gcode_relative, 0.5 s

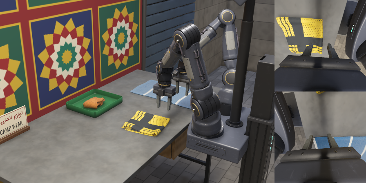R 325 -109 928, -1 -1 -100, 100 0 -1, 50. L 324 118 926, 0 0 -100, -100 -1 0, 50. Base. Camera -450 1590 1714, 50 -78 -39, -84 -54 1

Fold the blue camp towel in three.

T1 G91 G1 X-0.2 Y-1.3 Z-0.3
T2 G91 G1 X-0.3 Y-1.1 Z0.2
M100 (base) -0.9 -152.2 0.6
